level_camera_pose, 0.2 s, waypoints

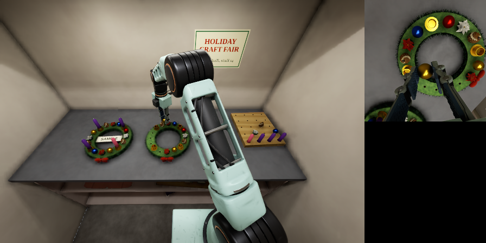R -108 578 582, 0 100 0, 71 0 -71, 30. Base. Camera 726, 0 72 70, 100 0 0
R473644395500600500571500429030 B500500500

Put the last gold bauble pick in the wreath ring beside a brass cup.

R460644394499600500572500430023
